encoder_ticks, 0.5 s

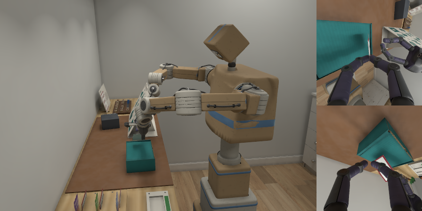R joints 94 31 -94 103 -58 -15 28, 490 -104 141, 42 37 -83, -66 75 0, 6, tips 0 -11 146, 0 11 146. L joints 100 20 -110 81 -29 26 -102, 472 2 159, 2 -71 -71, 2 -71 71, 0, tips 0 7 145, 0 -5 146. Torso joints 557. Base. Camera 489 1209 693, -8 -95 -30, -100 9 -3
3121,2396,983,3225,1390,1880,2367,6,0,-11,146,0,11,146,3180,2277,791,2972,1717,2349,885,0,0,7,145,0,-5,146,557,0,0,2048

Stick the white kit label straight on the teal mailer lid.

3121,2396,983,3225,1390,1880,2366,6,0,-12,146,0,12,147,3183,2226,767,2884,1697,2440,859,0,0,-2,141,0,8,139,557,0,0,2048
